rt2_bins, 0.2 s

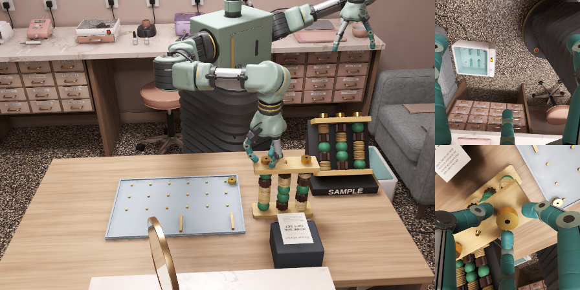R 550 -324 203, 0 -1 -100, -98 21 0, 40, tips 0 -28 146, 24 14 146, -24 14 146. L 351 286 339, 0 0 -100, 0 -100 0, 142, tips 0 82 147, 71 -41 147, -71 -41 147. Base. Camera 1208 -1007 859, -66 52 -54, 62 78 -2

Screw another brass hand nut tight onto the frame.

0 128 128 129 128 128 215 182 128 128 128 128 128 128 128 128 128 128 128 128 128 128 128 0 128 128 128 128 128 128 128 128 128 128 128 128
